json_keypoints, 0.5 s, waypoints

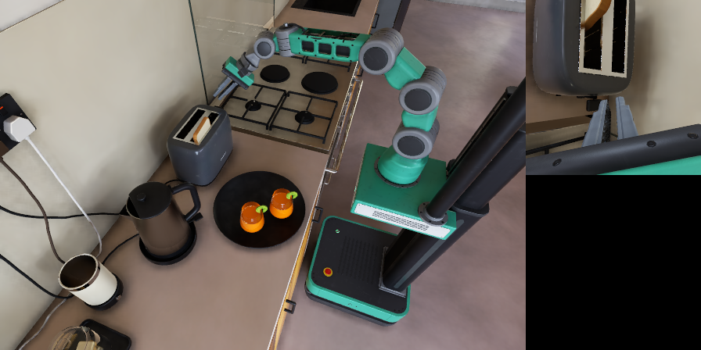R 761 -15 234, 63 24 -73, 69 25 68, 11. Camera 268 821 913, 22 -59 -77, -94 -35 0
{"arm": {"points": [685.0, -44.6, 322.0, 750.3, -19.2, 223.3, 771.8, -11.3, 244.5]}}

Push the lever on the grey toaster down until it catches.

{"arm": {"points": [692.3, -78.8, 252.7, 769.5, -34.4, 171.7, 780.7, -27.9, 188.6]}}
